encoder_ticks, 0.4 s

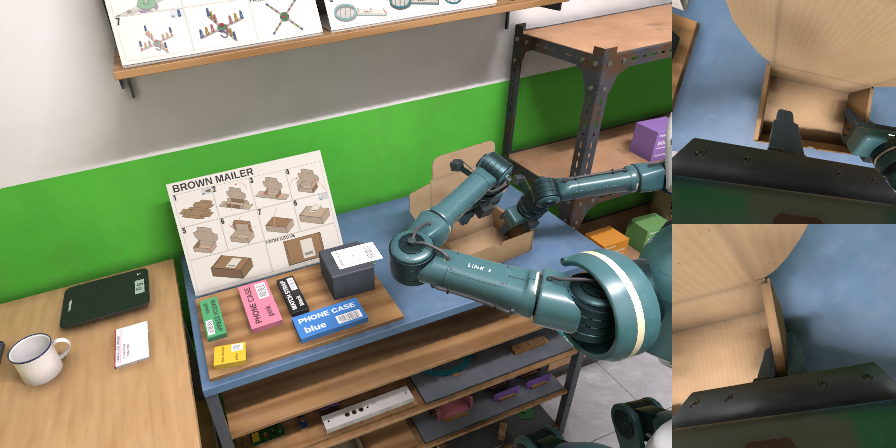R joints 89 8 -98 80 60 -68 69, 583 41 801, 53 9 -84, 18 -98 1, 9. L joints 94 52 -80 113 -108 90 -111, 507 219 924, 47 5 -88, 15 -99 3, 0. Torso joints 252. Base. Camera -456 748 1630, 82 -17 -54, -26 -96 -8
3061,2140,929,2953,2727,1277,2835,9,3119,2636,1141,3333,819,3074,784,0,252,0,0,2048

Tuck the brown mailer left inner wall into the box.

3068,2111,909,3028,2687,1237,2943,32,3159,2827,1188,3417,1034,3157,785,40,251,0,0,2048
